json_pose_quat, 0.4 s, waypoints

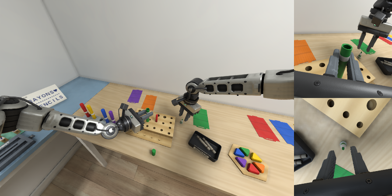R 505 -175 67, 0 0 -100, 83 55 0, 32. L 466 23 128, 67 -73 -15, -74 -68 1, 17. Base. Head 5 40. Camera 125 7 515, 76 6 -64, 8 -100 0
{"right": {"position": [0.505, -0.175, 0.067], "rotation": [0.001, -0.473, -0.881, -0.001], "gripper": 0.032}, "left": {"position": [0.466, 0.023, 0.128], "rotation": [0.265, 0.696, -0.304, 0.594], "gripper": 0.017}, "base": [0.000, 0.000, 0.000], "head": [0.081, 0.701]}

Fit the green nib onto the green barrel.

{"right": {"position": [0.506, -0.174, 0.026]}, "left": {"gripper": 0.000}}
